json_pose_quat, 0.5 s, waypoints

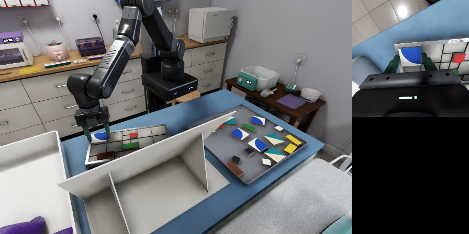R 310 -583 35, 0 0 -100, 44 90 0, 62. Base. Camera 944 -711 541, -62 52 -58, 64 77 1
{"arm": {"position": [0.310, -0.583, 0.035], "rotation": [0.000, -0.226, -0.974, 0.000], "gripper": 0.062}, "base": [0.000, 0.000, 0.000]}

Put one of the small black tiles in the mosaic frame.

{"arm": {"position": [0.322, -0.549, 0.058], "rotation": [0.001, -0.266, -0.964, -0.001], "gripper": 0.037}}
